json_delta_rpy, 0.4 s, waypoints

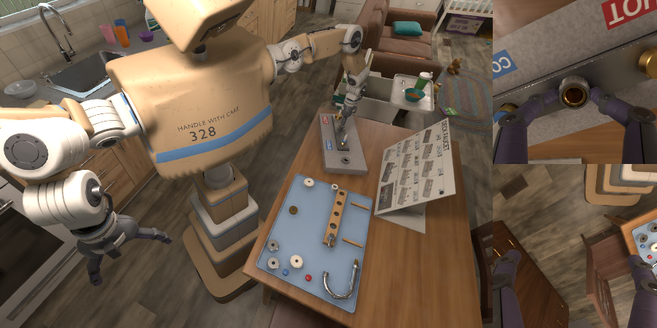R 296 -336 1163, 0 0 -100, 0 100 0, 126, tips 0 -74 146, 0 74 147. L 51 712 833, 0 1 -100, -49 87 0, 34, tips 0 25 145, 0 -26 146. Base. Camera 577 -229 1663, -55 35 -76, 56 83 -2

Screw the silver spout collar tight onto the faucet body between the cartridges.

{"right": {"position": {"x": -0.5, "y": -0.5, "z": 0.0}, "rotation": {"roll": 0.1, "pitch": -0.1, "yaw": 0.0}, "thumb": {"thumb_x": 0.0, "thumb_y": 0.1, "thumb_z": 0.0}, "index": {"index_x": 0.0, "index_y": -0.1, "index_z": 0.0}}, "left": {"position": {"x": -1.1, "y": -1.7, "z": 0.0}, "rotation": {"roll": -0.1, "pitch": -0.1, "yaw": -53.0}, "grip": 0.14, "thumb": {"thumb_x": 0.0, "thumb_y": -16.7, "thumb_z": -5.9}, "index": {"index_x": 0.0, "index_y": 25.8, "index_z": -9.9}}, "base": {"forward": 0.2, "left": -0.4, "turn_left": 0.0}}
